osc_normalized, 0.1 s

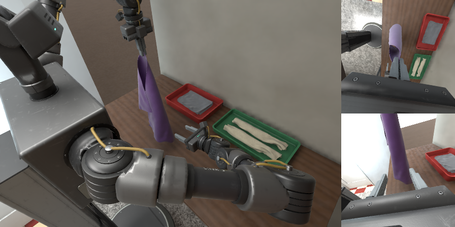R 430 -94 1102, -1 97 -26, 100 1 0, 60. L 438 127 1432, 6 1 -100, 100 -8 6, 2. Base. Camera 54 -508 1755, 45 58 -68, 73 -67 -9

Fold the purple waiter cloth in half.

[0.000, 0.000, 0.000, 0.000, 0.000, 0.000, -0.10, 0.000, 0.000, 0.000, 0.000, 0.000, 0.000, 1.00, 0.000, 0.000, 0.000]
